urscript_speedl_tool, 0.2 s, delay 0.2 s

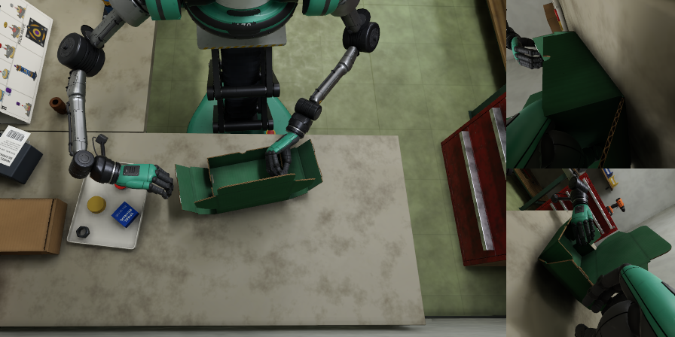R -229 1014 298, 39 88 -27, 92 -34 19, 23, tips 16 28 124, 21 66 126, 4 65 125, -13 66 121, -27 68 110. L 117 1066 351, 14 39 -91, 99 0 15, 0, tips 16 -41 124, 24 -53 126, 4 -52 126, -13 -46 120, -27 -49 109. Base. Camera 1111, 3 94 34, 100 -3 0

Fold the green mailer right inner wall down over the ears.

speedl(in_tool([0.030, 0.060, 0.057, -0.44, -0.03, 0.15]), a=5) # right
rq_move(139) # right
set_thumb([0.004, -0.008, 0.000]) # right
set_index([0.000, 0.000, 0.000]) # right
set_middle([0.000, 0.000, 0.000]) # right
set_ring([0.000, 0.000, 0.000]) # right
set_little([0.000, 0.000, 0.000]) # right
speedl(in_tool([0.000, 0.000, 0.000, 0.00, 0.00, 0.00]), a=5) # left
rq_move(255) # left
set_thumb([0.000, 0.000, 0.000]) # left
set_index([0.000, 0.000, 0.000]) # left
set_middle([0.000, 0.000, 0.000]) # left
set_ring([0.000, 0.000, 0.000]) # left
set_little([0.000, 0.000, 0.000]) # left
set_base([0.000, 0.000, 0.00])
